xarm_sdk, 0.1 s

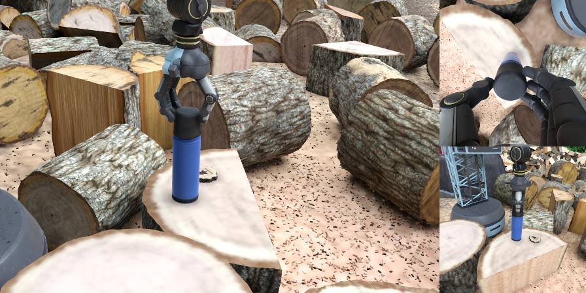R 682 -102 563, 0 0 -100, -65 76 0, 66, tips 0 -50 175, 30 27 177, 0 39 177, -30 28 177. Camera 187 -1150 1026, 45 78 -43, 88 -47 6
arm.set_servo_cartesian([681.7, -101.9, 563.2, 180.0, 0.0, -139.1])
arm.set_gripper_position(368)
arm.move_thumb(0.0, -50.3, 175.3)
arm.move_index(30.3, 27.2, 177.4)
arm.move_middle(0.0, 38.9, 177.4)
arm.move_ring(-30.3, 27.6, 177.4)

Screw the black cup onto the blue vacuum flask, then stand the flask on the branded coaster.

arm.set_servo_cartesian([680.6, -101.9, 551.1, 180.0, -0.5, -168.0])
arm.set_gripper_position(286)
arm.move_thumb(0.0, -20.0, 169.5)
arm.move_index(30.3, 13.3, 173.9)
arm.move_middle(0.0, 20.8, 174.1)
arm.move_ring(-30.3, 13.8, 174.0)
